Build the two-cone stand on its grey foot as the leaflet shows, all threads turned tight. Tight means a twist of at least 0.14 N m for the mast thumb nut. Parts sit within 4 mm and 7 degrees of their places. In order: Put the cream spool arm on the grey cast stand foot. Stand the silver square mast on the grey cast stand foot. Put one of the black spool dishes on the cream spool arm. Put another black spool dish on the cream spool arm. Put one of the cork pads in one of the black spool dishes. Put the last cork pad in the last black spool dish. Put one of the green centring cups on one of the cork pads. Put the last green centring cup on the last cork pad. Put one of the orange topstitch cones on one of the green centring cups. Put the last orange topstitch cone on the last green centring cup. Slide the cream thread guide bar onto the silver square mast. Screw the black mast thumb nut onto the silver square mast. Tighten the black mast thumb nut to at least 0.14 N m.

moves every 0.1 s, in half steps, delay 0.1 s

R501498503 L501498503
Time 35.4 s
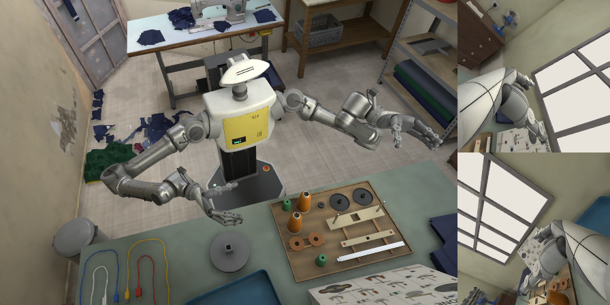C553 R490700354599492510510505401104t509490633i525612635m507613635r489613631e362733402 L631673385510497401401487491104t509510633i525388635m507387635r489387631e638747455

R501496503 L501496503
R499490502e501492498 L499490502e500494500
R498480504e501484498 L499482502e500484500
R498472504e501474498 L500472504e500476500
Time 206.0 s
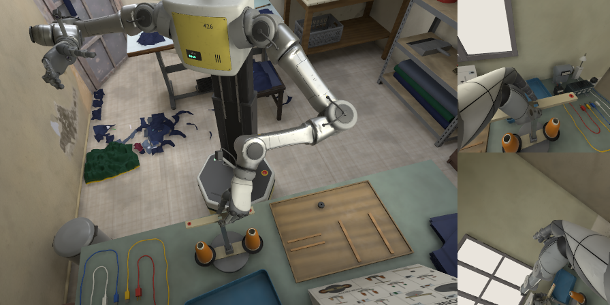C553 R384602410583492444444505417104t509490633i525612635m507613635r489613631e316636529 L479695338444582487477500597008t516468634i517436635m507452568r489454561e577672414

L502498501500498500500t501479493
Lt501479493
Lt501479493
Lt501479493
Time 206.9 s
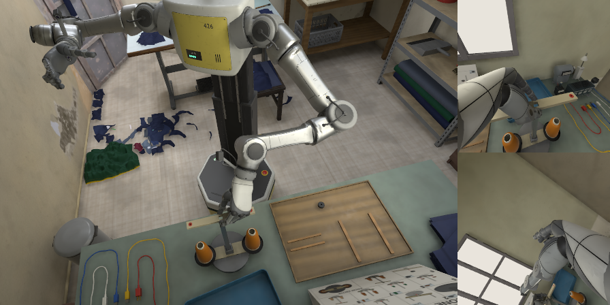C553 R384602410583492444444505417104t509490633i525612635m507613635r489613631e316636529 L479696338444582486476500597008t516468634i517436635m507452568r489454561e577672414

Lt501479493
Lt501479493
L502502501498498499500t501479493
L500510500498496499500t501479493
L500516500498496499500t501479493
L500516500t501479493
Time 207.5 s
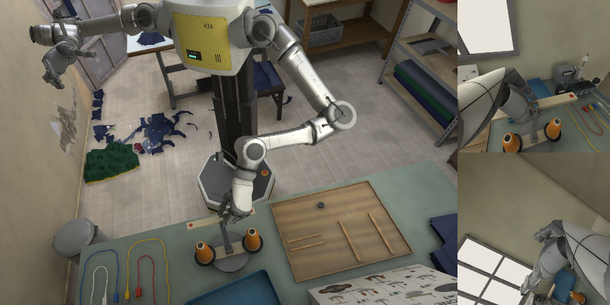C553 R384602410583492444444505417104t509490633i525612635m507613635r489613631e316636529 L479697337445582485475501597008t516468634i517436635m507452568r489454561e577673415

L502516501t501479493
L501514503t501479493
L503510504t501479493
L503504502t501479493
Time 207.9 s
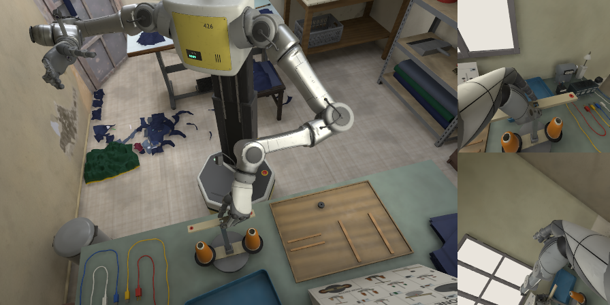C553 R384602410583492444444505417104t509490633i525612635m507613635r489613631e316636529 L479701337445582484474501597008t516468634i517436635m507452568r489454561e576676416

L502500501t501479493
Lt501479493
Lt501479493
Lt501479493
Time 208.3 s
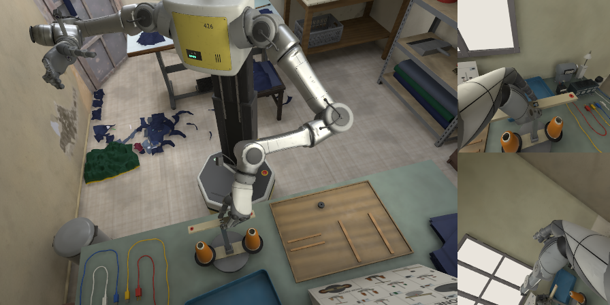C553 R384602410583492444444505417104t509490633i525612635m507613635r489613631e316636529 L479702337445582484474501597008t516468634i517436635m507452568r489454561e576676416

Lt501479493
L501500503498500499500t501479493
L500504504t501479493
L500508504t501479493
L501510503t501479493
L502510501t501479493
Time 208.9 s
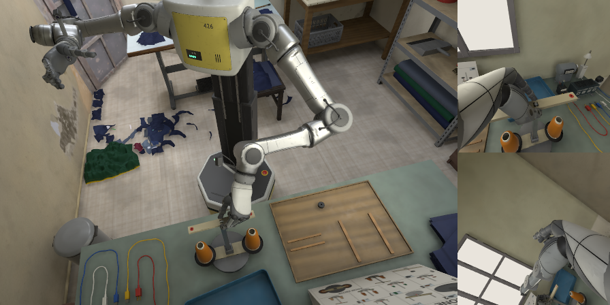C553 R384602410583492444444505417104t509490633i525612635m507613635r489613631e316636529 L479703337446582484474502597008t516468634i517436635m507452568r489454561e575677417

L502512501t501479493
Lt501479493
L502510501500498500500t500479494i503519493
L502510501t500479494
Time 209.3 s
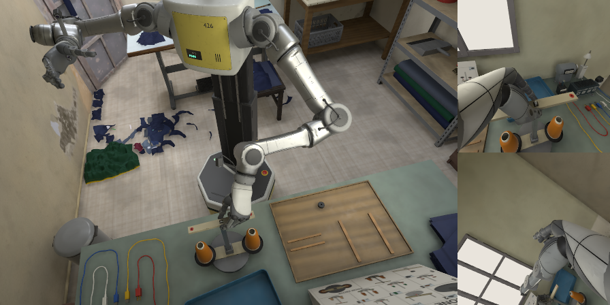C553 R384602411583492444444505417104t509490633i525612635m507613635r489613631e316636528 L479703337445582483474503597008t516468634i517436635m507452568r489454561e575678417

Lt500479493
Lt501478493
L503504504t501478493
L503498504t501479493
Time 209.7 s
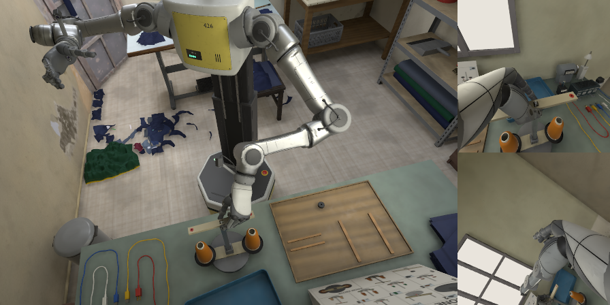C553 R384602410583492444444505417104t509490633i525612635m507613635r489613631e316636528 L479703337445582482473503596008t516468634i517436635m507452568r489454561e575678417

L501492503t501478493
L501488503t501479493
L502488501t501479493e500488491
L501490503t501479493i504520492
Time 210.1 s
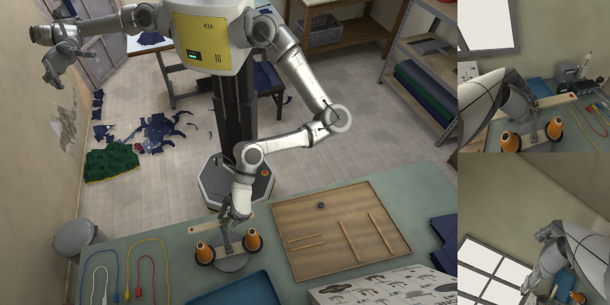C553 R384602410583492444444505417104t509490633i525612635m507613635r489613631e316636528 L479702337446582483473502596008t516468634i517435635m507452568r489454561e575678417

Lt501479493
Lt500479493
Lt501479493
Lt501479493
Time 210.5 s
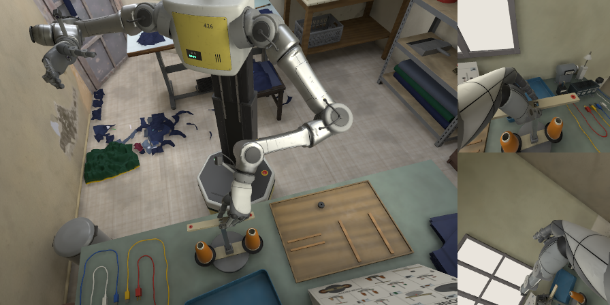C553 R384602410583492444444505417104t509490633i525612635m507613635r489613631e316636529 L479701337446582483473503596008t516467634i519435635m507452568r489454561e575676416

Lt501479493
L503498502t501479493
Lt501479493
L503498502t501479493
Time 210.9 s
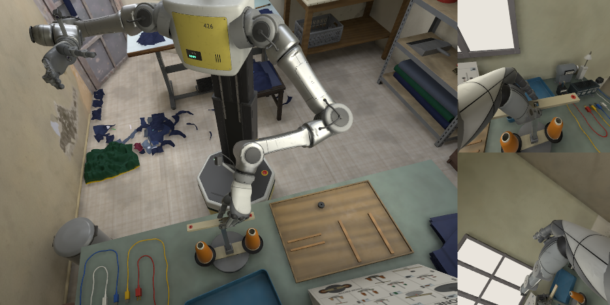C553 R384602410583492444444505417104t509490633i525612635m507613635r489613631e316636529 L479702337446582483473503596008t516467634i519435635m507452568r489454561e575676416

Lt501479493
Lt501479493
Lt501479493
Lt502479493
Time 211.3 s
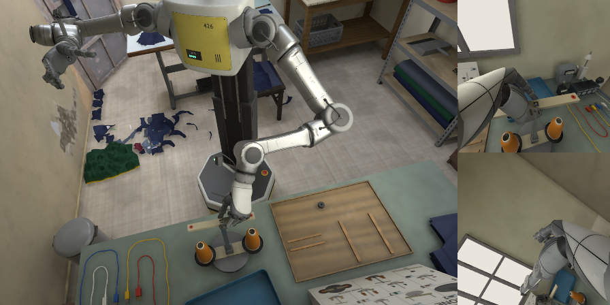C553 R384602410583492444444505417104t509490633i525612635m507613635r489613631e316636529 L479702337446582483473503596008t516467634i519435635m507452568r489454561e575676416

L502500501503498499500t502479493
L503504502507494499500t502479493
L503506502511490501500t502479493
L503508504t502479493
